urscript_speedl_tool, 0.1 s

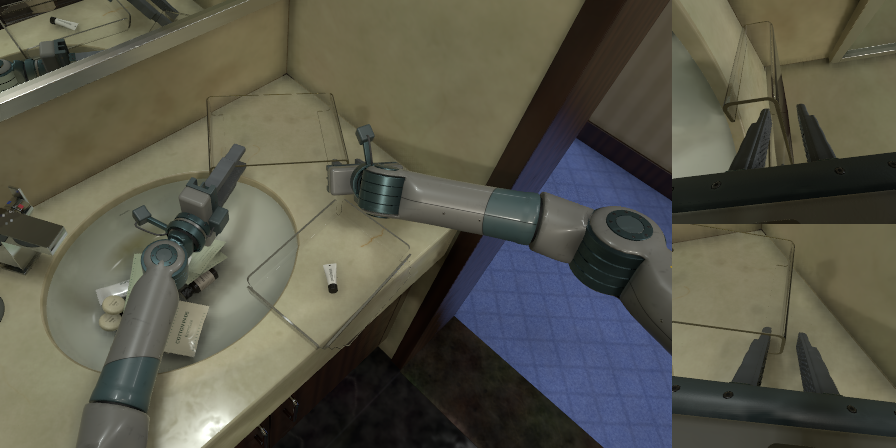R 107 782 700, -13 64 76, 99 0 16, 37. L -108 753 670, 35 0 94, 0 -100 0, 36. Camera 1614, 9 81 58, 99 -11 0

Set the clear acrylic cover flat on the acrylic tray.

speedl(in_tool([-0.001, -0.006, -0.001, 0.00, 0.00, 0.00]), a=5) # right
rq_move(182) # right
speedl(in_tool([0.000, 0.000, 0.001, 0.00, 0.00, 0.00]), a=5) # left
rq_move(183) # left
